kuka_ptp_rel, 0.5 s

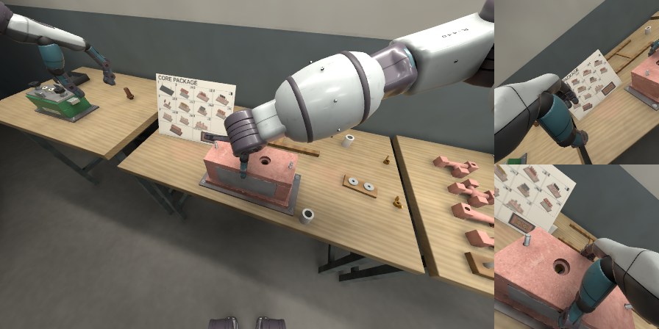R joints 130 27 -117 126 54 -85 123, 612 -14 152, 0 0 -100, 95 -32 0, 119, tips 24 -18 149, 30 138 148, 5 137 151. L joints 143 77 -105 99 103 -63 -8, 709 462 382, -1 -1 -100, -87 49 0, 69, tips 21 -13 153, 29 -103 155, 6 -103 155. Torso joints 447. Base. Head 0 51. Camera 210 0 617, 63 0 -78, 0 -100 0

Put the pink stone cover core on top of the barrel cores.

R: PTP_REL {A1 0.38, A2 -0.12, A3 -0.16, A4 -0.11, A5 0.12, A6 0.18, A7 0.04}
L: PTP_REL {A1 -0.25, A2 -0.07, A3 0.83, A4 -0.18, A5 -0.02, A6 -0.41, A7 0.02}
L: GRIP(69.3)
SET_torso({t1 -2.8})
